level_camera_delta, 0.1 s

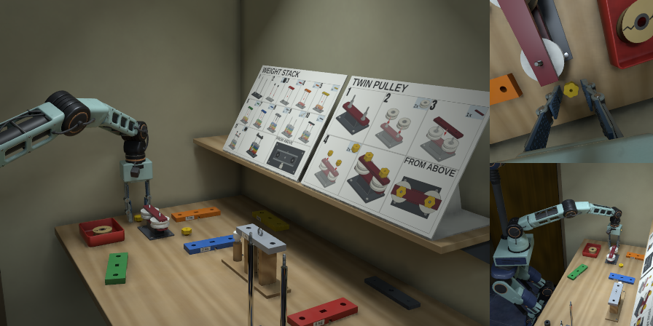R -353 602 1676, 0 100 0, -91 0 -42, 44. Camera 628, 0 25 97, 100 0 0

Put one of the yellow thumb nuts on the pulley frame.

R500499500500500500472
